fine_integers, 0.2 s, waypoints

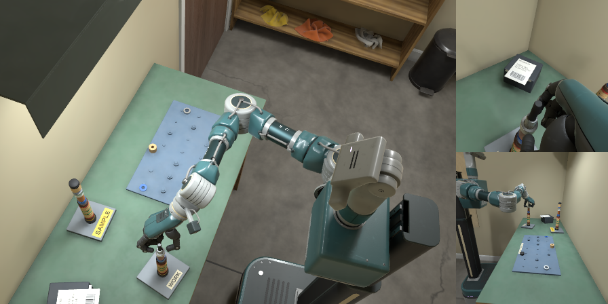R 487 126 205, -14 38 -92, 94 33 0, 18, tips 17 24 106, 17 70 108, 7 43 74, -10 40 66, -21 39 59. Camera 335 460 1332, 3 -52 -85, -97 -22 10
48719,12623,20527,-16066,-22732,-3354,1795,1719,2366,10633,1727,6999,10778,664,4323,7369,-963,4019,6586,-2119,3870,5940

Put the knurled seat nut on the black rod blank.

49588,10068,21297,-16062,-22730,-3366,2238,1619,2066,10633,1627,7299,10778,666,4362,7302,-968,4046,6542,-2104,3873,5961
